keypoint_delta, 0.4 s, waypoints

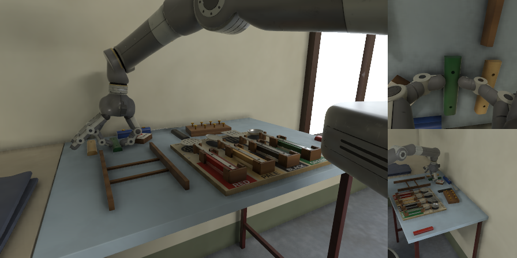R -270 239 699, -13 99 -6, -89 -14 -44, 21, tips 0 -24 158, 30 123 159, 0 20 161, -30 123 158. Camera 248, -1 26 97, 100 2 0

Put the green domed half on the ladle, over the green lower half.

R504479499487499494513503507t500507497i500487510m500488495r500487510
